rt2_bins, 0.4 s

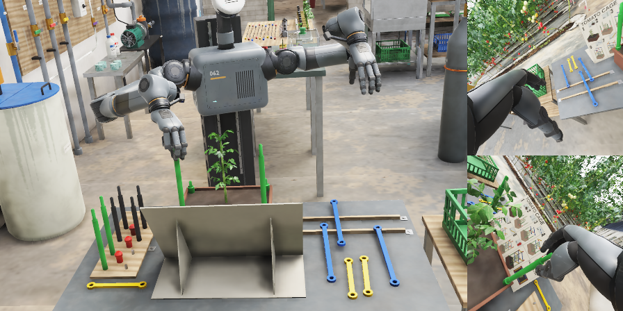R 623 -278 319, 21 -5 -98, 94 27 19, 29, tips 17 24 124, 26 70 125, 6 70 124, -13 41 66. L 494 351 405, 0 0 -100, -100 0 0, 96, tips 17 13 122, 29 -106 123, 6 -107 125, -18 -107 121. Base. Camera 2014 -355 910, -90 16 -40, 21 97 -8

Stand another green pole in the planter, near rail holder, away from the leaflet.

0 128 128 164 128 128 128 177 128 128 128 128 128 128 128 128 128 128 128 128 128 128 128 128 128 128 0 128 128 128 128 128 128 128 128 128 128 128 128 128 128 128
